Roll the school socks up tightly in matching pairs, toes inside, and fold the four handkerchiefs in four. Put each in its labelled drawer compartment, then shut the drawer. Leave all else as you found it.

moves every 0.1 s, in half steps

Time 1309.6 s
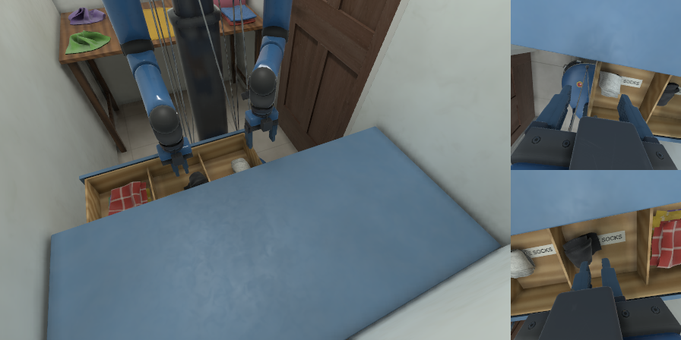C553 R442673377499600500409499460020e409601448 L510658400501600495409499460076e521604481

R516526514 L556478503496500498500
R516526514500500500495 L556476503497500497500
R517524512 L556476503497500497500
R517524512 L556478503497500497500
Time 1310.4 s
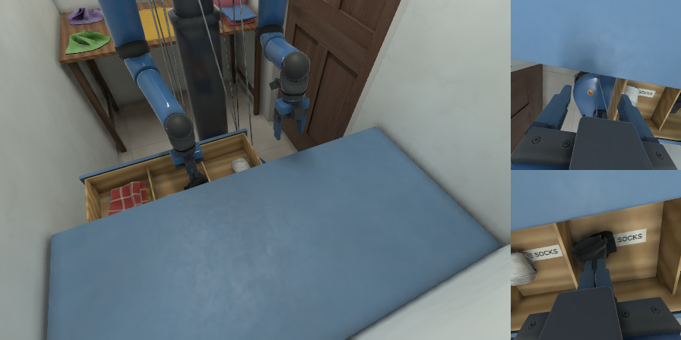C553 R449683382500600500409500460007e406601445 L533649401504600491408500460076e516603484

L513494500
R502500501
hold
hold
R502502501
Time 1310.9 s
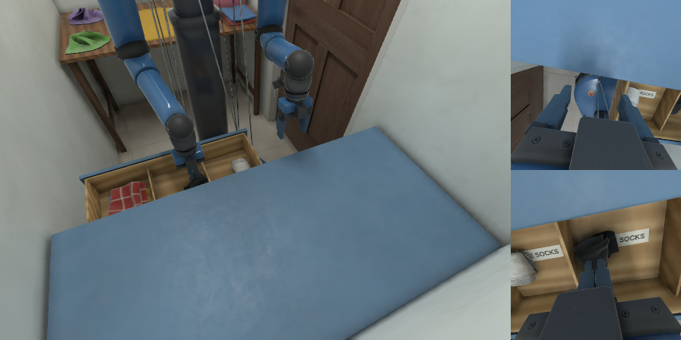C553 R449684383500600500409500460007e406601445 L534648401504599490408500460076e515603484

R505506502
R507508503
R509510504
R509512504
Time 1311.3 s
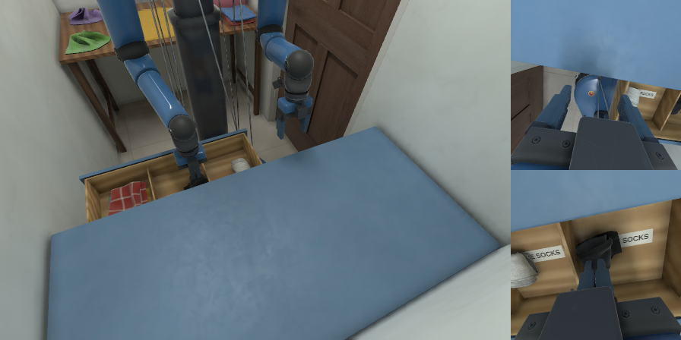C553 R451686383500600500409500460007e406601444 L534648401504599490408500460076e515603484

R509514504
R510514502
R507516503
R505516502
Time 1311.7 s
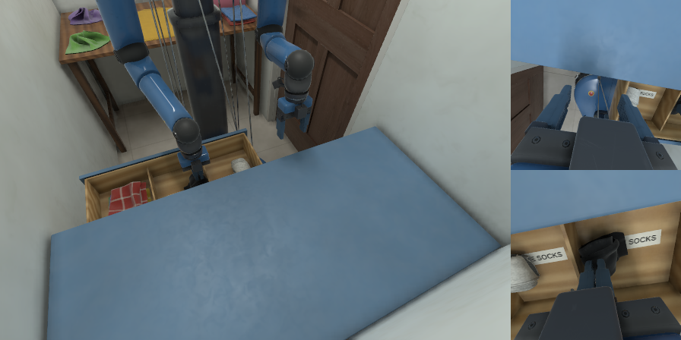C553 R453689384500600500409500460007e406602442 L534648401504599490408500460076e515603484

R504514500
R504514500
R502516501
R500518500497500501500
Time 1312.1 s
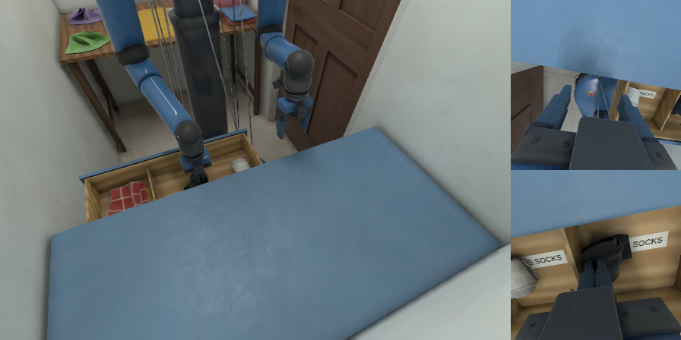C553 R454692384500600500409500460007e407602440 L534648401504599490408500460076e515603484

R497520501497500501497
R498516499500500500500
R496512498
R493510497
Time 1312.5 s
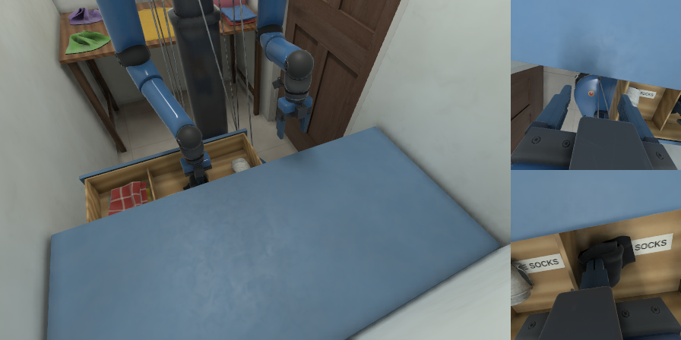C553 R453696384500600500409500460001e408603440 L534648401504599490408500460076e515603484

R489508495500500500508
R485504493
R482502492
R482500492
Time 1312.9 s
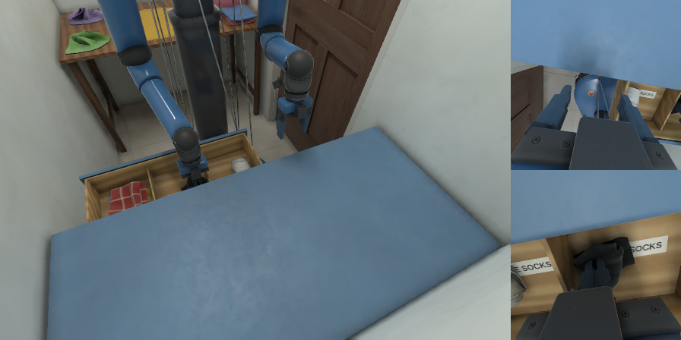C553 R451698383500600500409500460005e409603441 L534648401504599490408500460076e515603484

R484500493
R484500493
R484500493
R484500493
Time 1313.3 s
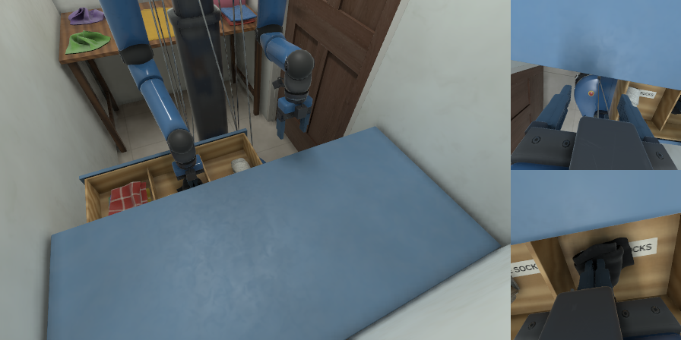C553 R446698381500600500409500460006e409602442 L534648401504599490408500460076e515603484

R483500494
R485500495
R487502494
R491502496
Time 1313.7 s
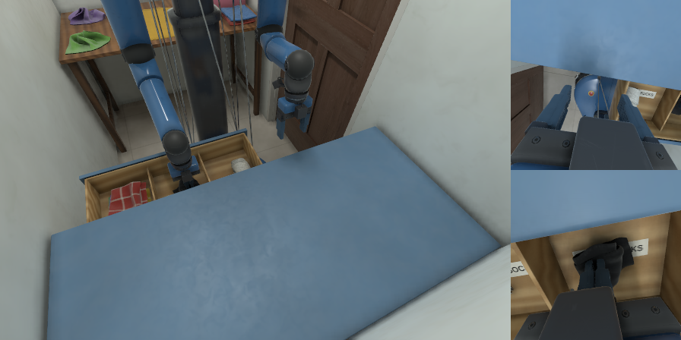C553 R443698380500600500409500460006e411602443 L534648401504599490408500460076e515603484

R493500497
hold
hold
hold
R500498500
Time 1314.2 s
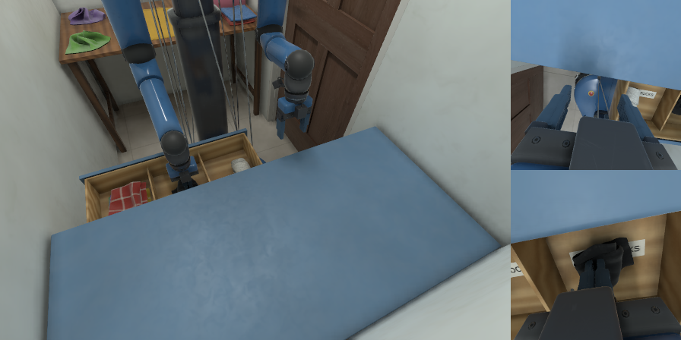C553 R442697379500600500409500460006e411602443 L534648401504599490408500460076e515603484

R500494500
R500490500
R498488499
R498484499
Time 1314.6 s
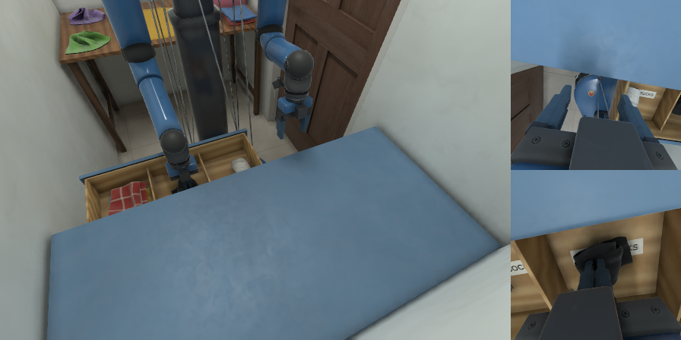C553 R442695379500600500409500460006e411602444 L534648401504599490408500460076e515603484

R500482500500500500503
R500482500
R501482498499500502521
R499482497497500507500
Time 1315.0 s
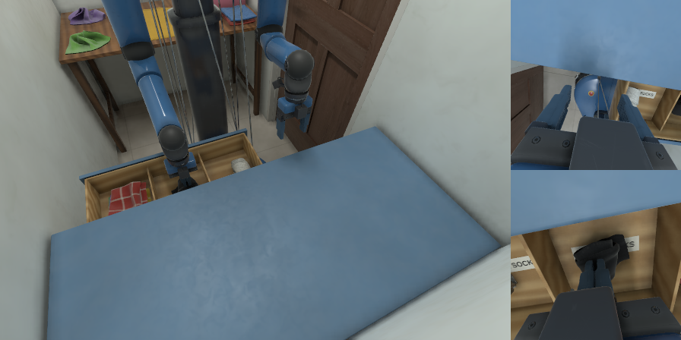C553 R442691379499600499409499460009e410602445 L534648401504599490408500460076e515603484

R498482499495500511534
R498484499495500511500
R498486499495500511512
R498488499496500509500
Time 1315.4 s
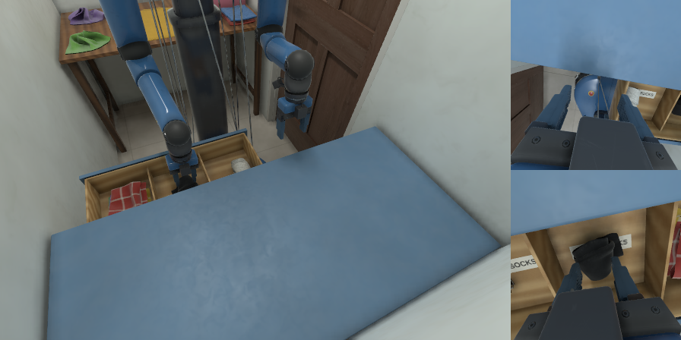C553 R442688379492600496409491460049e407602445 L534648401504599490408500460076e515603484

R498492499497500507500
R500496500
R500498500
hold
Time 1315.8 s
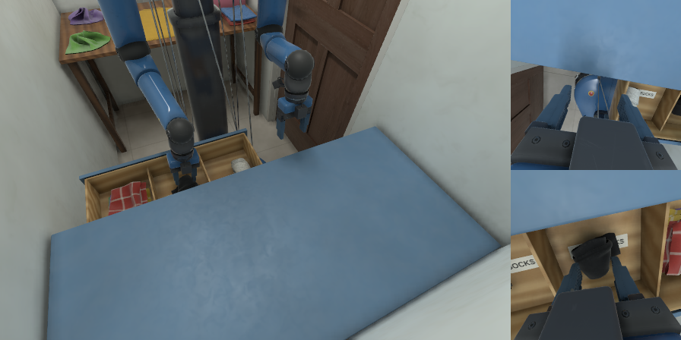C553 R441687379488599494409486460050e407601444 L534648401504599490408500460076e515603484

hold
R499502502500500500509
R501506503500500500527
R501510503
R502512501502500501534
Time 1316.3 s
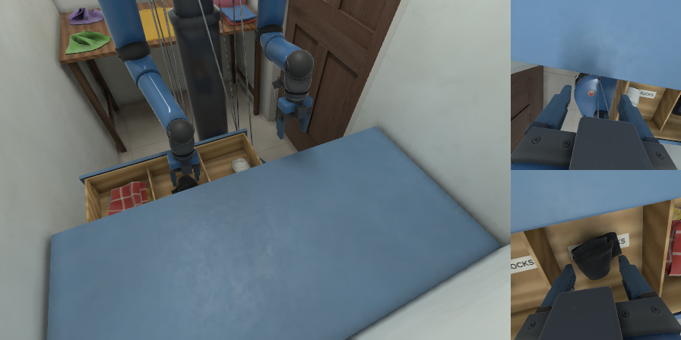C553 R441688379487599494409486460078e406602444 L534648401504599490408500460076e515603484

R502516501
R501518503
R502516501
R500516500
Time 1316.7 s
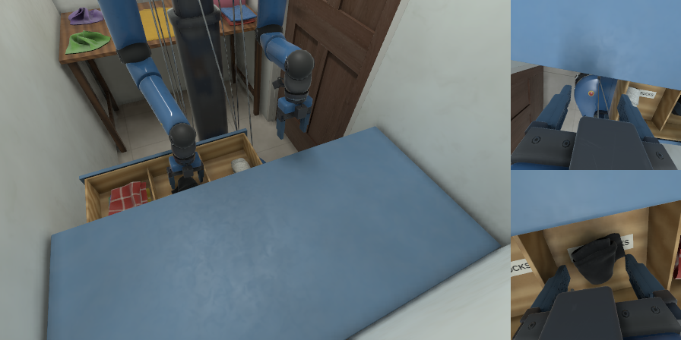C553 R442692379487599495409486460091e407602443 L534648401504599490408500460076e515603484

R500518500
R500518500
R500518500
R498518499
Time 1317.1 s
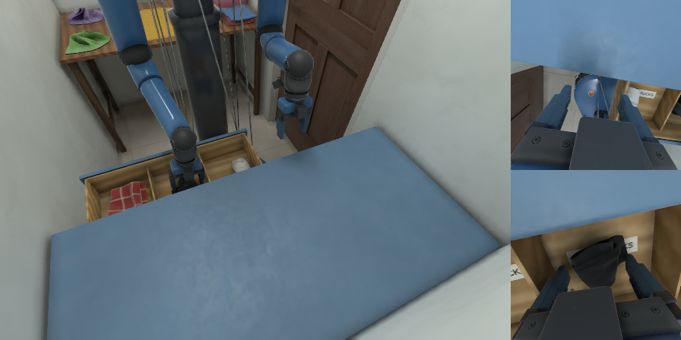C553 R442697379487599495409486460091e408602441 L534648401504599490408500460076e515603484

R498516499
R500514500
R500512500
R500508500
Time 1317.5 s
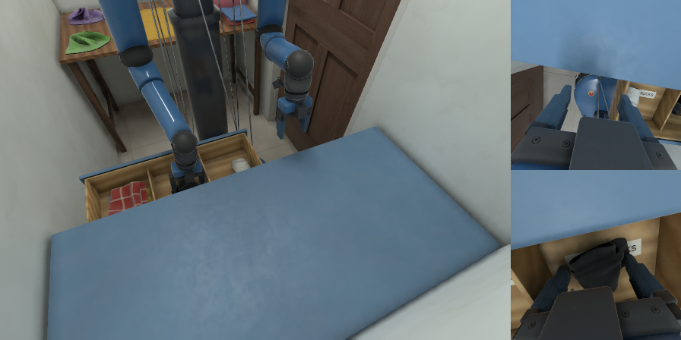C553 R442700379487599495409486460091e409603440 L534648401504599490408500460076e515603484

hold
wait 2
R500500500500500500489
hold
hold
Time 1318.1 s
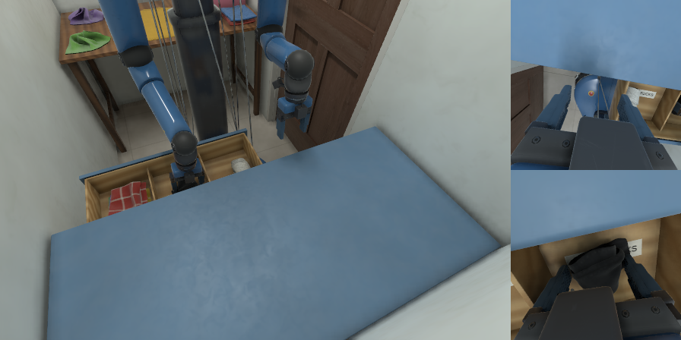C553 R442700379487599495409486460080e409603440 L534648401504599490408500460076e515603484

hold
hold
hold
R500500500500500500490
hold
